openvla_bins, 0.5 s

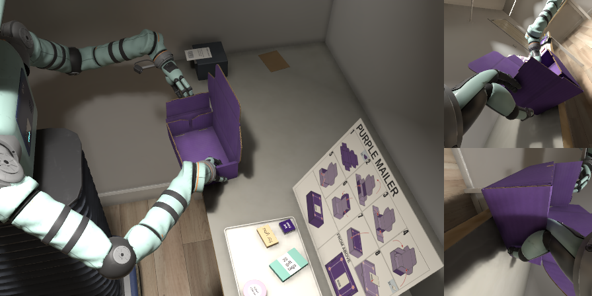R 5 82 1373, 63 41 66, -22 -73 65, 7, tips 13 29 104, 17 49 104, 4 49 105. L -120 -162 1464, 38 81 45, -52 -21 83, 48, tips 13 -9 104, 18 -70 105, 4 -70 105. Base. Camera 1956, 0 -66 -75

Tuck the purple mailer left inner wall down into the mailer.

128 128 128 128 128 128 0 128 128 128 128 128 128 128 128 128 152 157 112 186 167 130 154 128 128 128 129 128 128 128 128 128 128 128 128
